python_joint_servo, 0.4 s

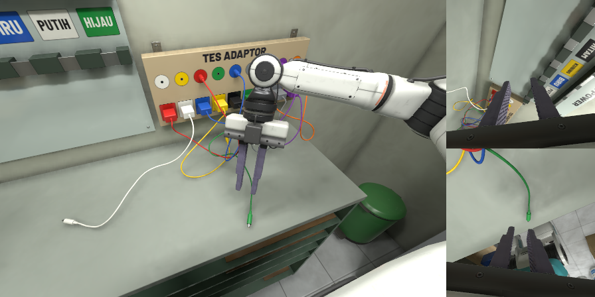R joints 85 51 -82 102 111 -95 -86, 382 -188 112, -32 24 -92, -66 -75 3, 26. L joints -27 52 39 121 -72 37 83, 488 360 246, 86 -50 -12, 38 45 81, 40. Torso joints 372. Base. Head -22 43. Camera 147 -31 496, 68 -27 -68, -38 -93 0
right.servo_j([1.478, 0.888, -1.439, 1.783, 1.934, -1.652, -1.493])
right.gripper.move(0.026)
left.servo_j([-0.477, 0.916, 0.680, 2.108, -1.249, 0.649, 1.455])
left.gripper.move(0.040)
torso.move(0.372)
base.move(0.000, 0.000, 0.000)
head.move(-0.385, 0.752)

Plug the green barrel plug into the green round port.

right.servo_j([1.384, 0.921, -1.478, 1.836, 1.893, -1.583, -1.648])
left.servo_j([-0.477, 0.915, 0.680, 2.108, -1.250, 0.648, 1.455])
head.move(-0.384, 0.752)
